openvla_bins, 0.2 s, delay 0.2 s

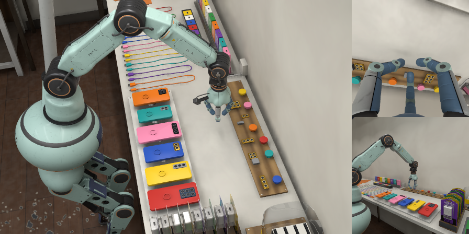R 162 -10 1908, 5 67 74, 10 -74 66, 29, tips 0 -22 145, 20 11 145, -20 11 145. Base. Camera 1458, -6 -70 -72

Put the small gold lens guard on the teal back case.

160 120 144 125 135 138 85 128 123 129 133 131 128 122 131 128 128 128 128
